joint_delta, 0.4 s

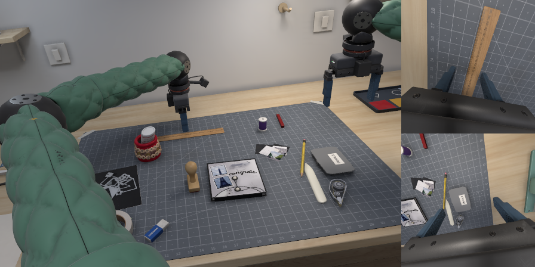R joints 93 48 -83 108 95 -98 60, 748 -214 980, 0 0 -100, 0 -100 0, 110. L joints 94 32 -101 70 96 -82 -53, 976 227 843, 1 -1 -100, -100 0 -1, 57. Torso joints 544. Camera 39 222 1371, 85 -4 -52, -11 -99 -9

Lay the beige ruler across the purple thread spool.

R502500501499502498499500 L494531489532495516502500 T496
